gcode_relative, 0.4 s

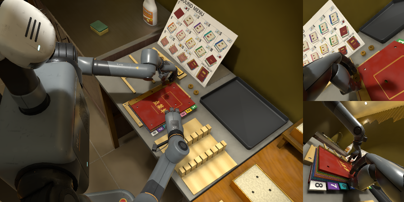R 423 260 43, 7 64 -77, 8 76 64, 12, tips 17 32 124, 25 61 125, 6 61 124, -14 61 121. L 458 478 52, -1 0 -100, -89 -46 1, 29, tips 18 -18 124, 25 -64 123, 6 -63 122, -13 -40 63. Base. Camera 261 -396 1042, 8 61 -79, 99 -13 -1

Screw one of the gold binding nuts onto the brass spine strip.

T1 G91 G1 X0.0 Y0.0 Z0.0 A0.0 B0.0 C0.0 S10.2
T2 G91 G1 X0.0 Y0.0 Z0.0 A0.0 B0.0 C0.0 S26.5
T2 M100 (thumb) -0.7 -4.2 -1.4
